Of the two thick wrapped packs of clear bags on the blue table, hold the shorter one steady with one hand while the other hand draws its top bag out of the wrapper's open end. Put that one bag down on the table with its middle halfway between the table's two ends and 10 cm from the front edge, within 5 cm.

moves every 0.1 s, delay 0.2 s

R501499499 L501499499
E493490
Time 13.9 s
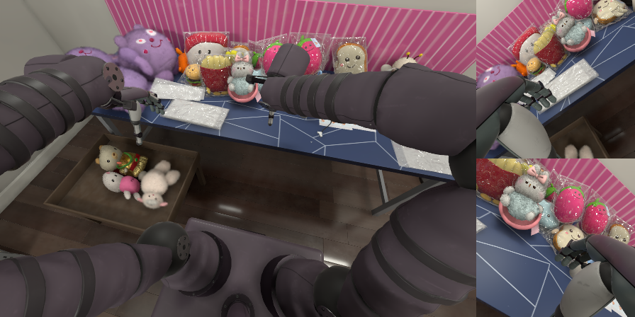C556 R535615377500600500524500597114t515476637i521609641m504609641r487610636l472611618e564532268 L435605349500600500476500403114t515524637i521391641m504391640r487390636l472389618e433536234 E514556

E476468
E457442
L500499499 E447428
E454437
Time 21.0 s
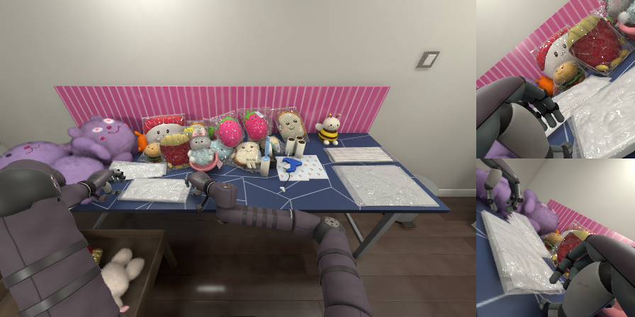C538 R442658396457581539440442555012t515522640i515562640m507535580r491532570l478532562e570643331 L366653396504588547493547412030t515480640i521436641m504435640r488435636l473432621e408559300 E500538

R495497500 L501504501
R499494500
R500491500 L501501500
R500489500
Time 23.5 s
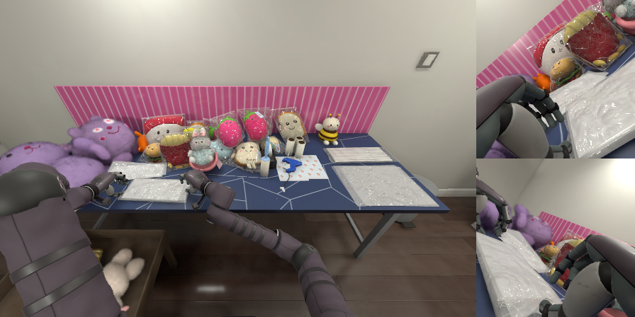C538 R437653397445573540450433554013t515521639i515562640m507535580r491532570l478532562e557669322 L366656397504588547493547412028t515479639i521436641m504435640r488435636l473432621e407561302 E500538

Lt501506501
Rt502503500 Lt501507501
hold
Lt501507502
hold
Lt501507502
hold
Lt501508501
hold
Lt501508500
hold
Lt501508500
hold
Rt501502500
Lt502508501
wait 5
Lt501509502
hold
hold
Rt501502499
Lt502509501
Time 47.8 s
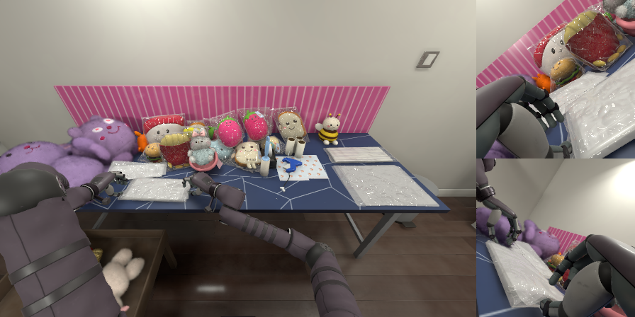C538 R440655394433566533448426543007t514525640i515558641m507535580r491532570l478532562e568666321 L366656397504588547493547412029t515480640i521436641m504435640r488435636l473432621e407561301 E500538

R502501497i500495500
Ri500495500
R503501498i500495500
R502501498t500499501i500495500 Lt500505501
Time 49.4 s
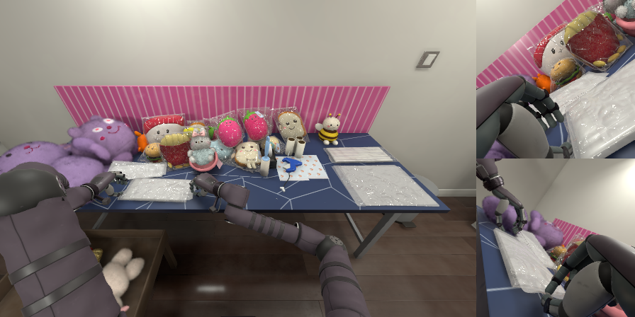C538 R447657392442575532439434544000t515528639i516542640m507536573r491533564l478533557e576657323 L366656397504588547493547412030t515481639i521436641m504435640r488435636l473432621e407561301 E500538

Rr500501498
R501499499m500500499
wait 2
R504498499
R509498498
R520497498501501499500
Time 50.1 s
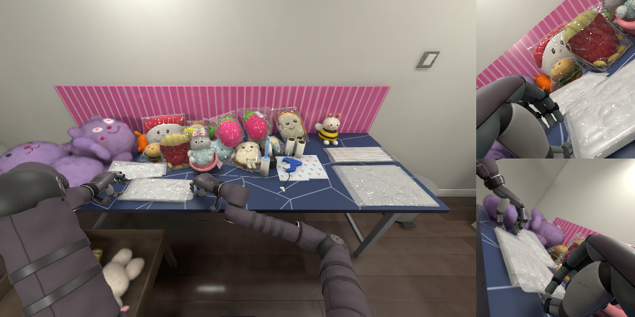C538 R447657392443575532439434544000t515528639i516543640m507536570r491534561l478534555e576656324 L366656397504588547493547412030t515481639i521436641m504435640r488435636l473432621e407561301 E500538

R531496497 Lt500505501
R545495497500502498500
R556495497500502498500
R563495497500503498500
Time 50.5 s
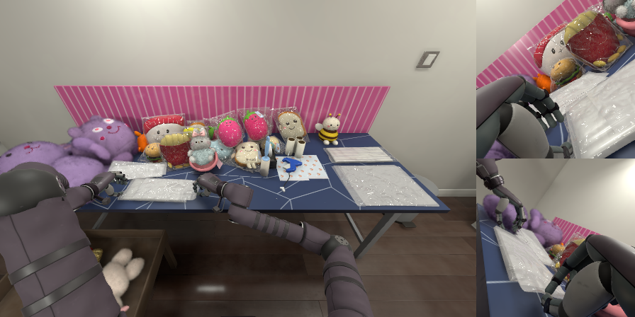C538 R456656392444575534439435544000t515528639i516543640m507536570r491534561l478534555e583655321 L366656397504588547493547412030t515481640i521436641m504435640r488435636l473432621e407561301 E500538

R566496497500503498500e554475472
R567496497500503498500e553470470
R567497497500503498500e551468467
R567499498500503498500e547468465
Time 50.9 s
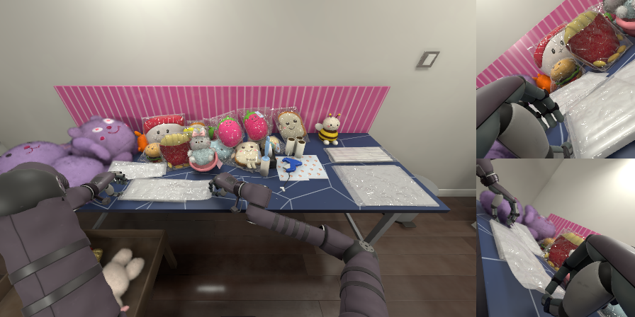C538 R477655391447577536439436546000t515529639i516542640m507536570r491534561l478534555e600648312 L366656397504588547493547412030t515481640i521436641m504435640r488435636l473432621e407560302 E500538

R565501498500502498500e543467464
R561504498500502497500e536468466
R554506498500502498500e531469468
R545507498500502498500e523474474
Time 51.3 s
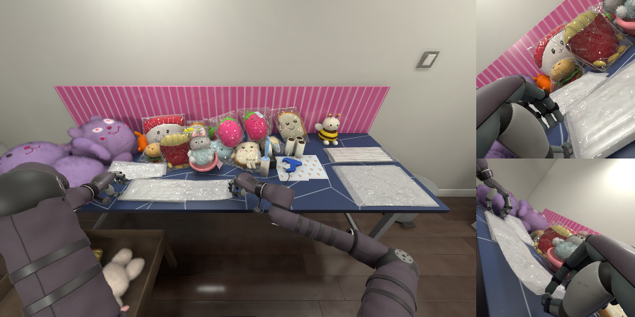C538 R496655390449577538439437548000t515529639i516542640m507536570r491534561l478534555e615639300 L366656397504588547493547412030t515481640i521436641m504435640r488435636l473432621e407561302 E500538

R536508498
R526506498499501499500 Lt500504500
R518505499
R510503499
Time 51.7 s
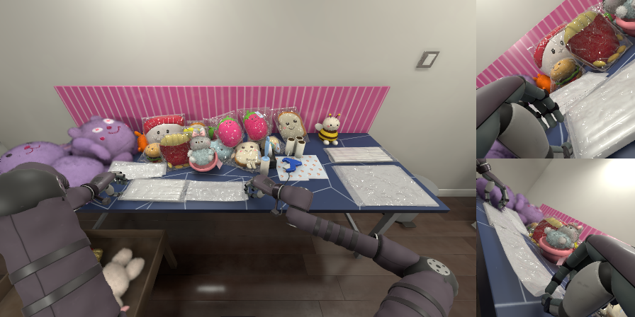C538 R511658390451578539439438549000t515529639i516542640m507536570r491534561l478534555e621632292 L366656397504588547493547412030t515481640i521436641m504435640r488435636l473432621e407561302 E500538

hold
hold
hold
Lt501504501
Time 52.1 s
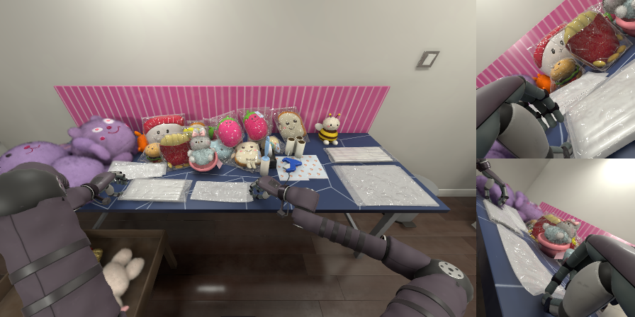C538 R514659390452579538439438550000t515529639i516542640m507536570r491534561l478534555e622630291 L366656397504588547493547412030t515481639i521436641m504435640r488435636l473432621e407561302 E500538

R499498500t500502500i500500499m500500501r500500501l500499501
R499497500t500497500i499510501m500500503r500499505l500498504
R498497501t500492500i499519501m500501505r500499507l500498507
R498497501t500490500i499520501m499502505r500499507l500499506 L501498499
R498497501m499500503r500499504 L501495499
R502497500i500505500m500500502r500499502 L501488498t500503501
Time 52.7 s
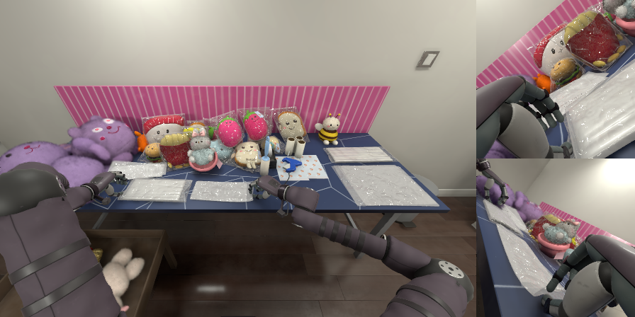C538 R513658390452579538439439550007t515524639i515556640m507537574r491533567l478532560e622629291 L366656397504588547493547412030t515481640i521436641m504435640r488435636l473432621e407561302 E500538

R506496497t500497501m500499502 L500481495
R514492493 L500473491t500498500
R519487488m500498503 L500468486t500497499
R522477483t500501500m500499501 L500465480t500497499
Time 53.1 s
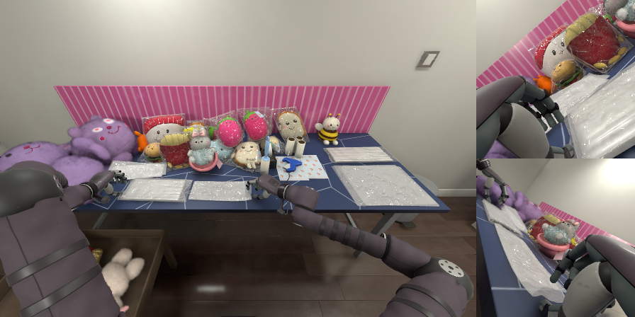C538 R514657390452579538439439550017t515519639i515565640m506537578r491532570l478532562e623627290 L366652396504588547493547412033t515484641i521436641m504435640r488435636l473432621e408558299 E500538

R521467478m500499501 L501464475
R518459476 L500466470
R513456475 L500469468
R508457476 L500474470
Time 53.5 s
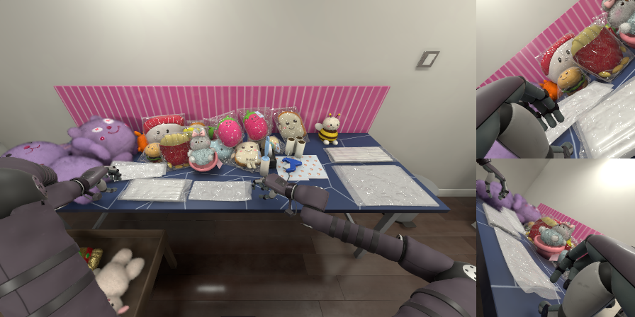C538 R521650384452579538439438550016t515519640i515565640m506535579r491532570l478532562e627614282 L366641390504588547493547412030t515481640i521436641m504435640r488435636l473432621e410550289 E500538

R504462479 L500479474
R502471484 L500485480
R501480489 L500490486
hold
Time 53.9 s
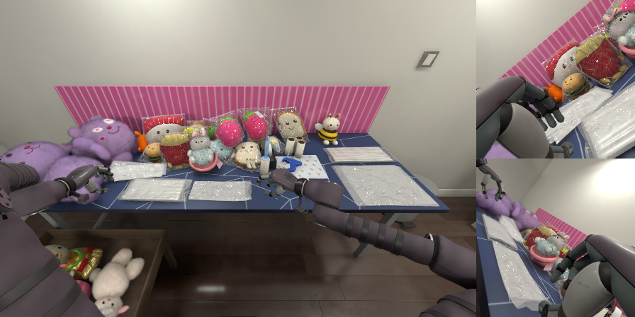C538 R524637377452579538439438550016t515519640i515565640m506535580r491532570l478532562e627600274 L365633381503588547493547412030t515481640i521436641m504435640r488435636l473432621e410545279 E500538

R500494497 L500497496
hold
hold
hold
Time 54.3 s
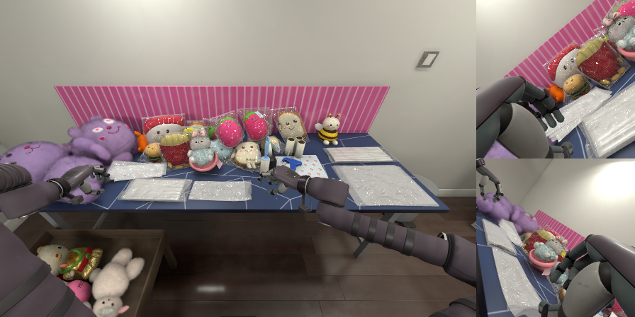C538 R524633375452579538439439550016t515519640i515565640m506535580r491532570l478532562e627596272 L365631378504588547493547412030t515481640i521436641m504435640r488435636l473432621e410545277 E500538

hold
hold
hold
hold
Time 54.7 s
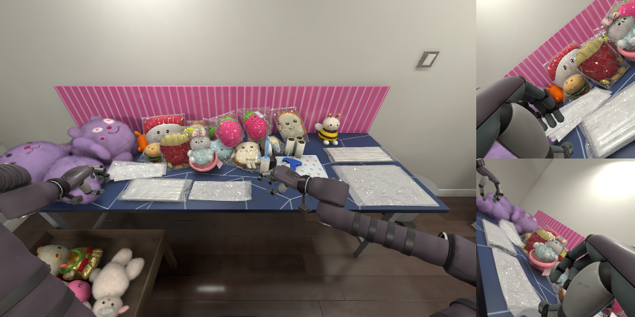C538 R524633375452579538439439550016t515519640i515565640m506535580r491532570l478532562e626596272 L365631378504588547493547412030t515481640i521436641m504435640r488435636l473432621e410545277 E500538

hold
hold
hold
hold
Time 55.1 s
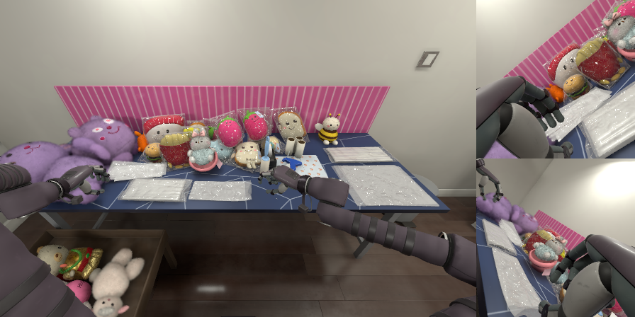C538 R524633375452579538439439550016t515519640i515565640m506535580r491532570l478532562e626596272 L365631378504588547493547412030t515481640i521436641m504435640r488435636l473432621e410545277 E500538

done
